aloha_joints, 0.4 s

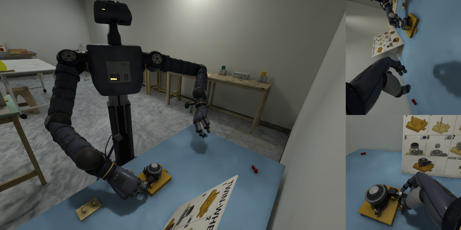R joints 44 15 -39 62 71 -54 5, 640 -14 52, -23 57 -79, 93 38 0, 6, tips 15 32 124, 16 61 125, 7 45 63, -10 43 56, -22 42 51. L joints 28 80 -47 119 45 -30 -19, 521 347 130, 56 32 -77, -50 87 0, 35, tips 15 -22 124, 24 -71 126, 6 -72 125, -10 -41 66, -21 -39 59. Torso joints 737. Base. Camera 1045 -106 549, -81 40 -44, 42 91 5
[0.492, 1.390, -0.828, 2.070, 0.786, -0.525, -0.334, 0.36, 0.015, -0.022, 0.124, 0.024, -0.071, 0.126, 0.006, -0.072, 0.125, -0.010, -0.041, 0.066, -0.021, -0.039, 0.059, 0.776, 0.256, -0.689, 1.079, 1.239, -0.936, 0.085, 0.06, 0.015, 0.032, 0.124, 0.016, 0.061, 0.125, 0.007, 0.045, 0.063, -0.010, 0.043, 0.056, -0.022, 0.042, 0.051, 0.737, 0.000, 0.000, 0.000]

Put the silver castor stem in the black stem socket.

[0.492, 1.390, -0.828, 2.071, 0.785, -0.525, -0.334, 0.37, 0.016, -0.022, 0.124, 0.024, -0.071, 0.126, 0.006, -0.072, 0.125, -0.010, -0.041, 0.065, -0.021, -0.039, 0.059, 0.774, 0.253, -0.692, 1.084, 1.233, -0.934, 0.093, 0.00, 0.017, 0.040, 0.122, 0.017, 0.053, 0.123, 0.007, 0.045, 0.063, -0.011, 0.042, 0.056, -0.021, 0.041, 0.051, 0.737, 0.000, 0.000, 0.000]
